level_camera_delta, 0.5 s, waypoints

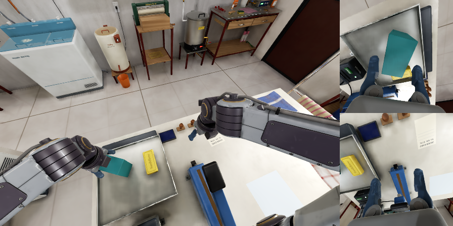R 125 426 179, 1 100 1, 94 -1 33, 72. L -250 479 80, 0 100 0, 23 0 97, 72. Base. Camera 691, 0 84 55, 100 0 0

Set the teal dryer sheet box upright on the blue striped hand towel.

R500500500 L500525498500500500500 B500500500
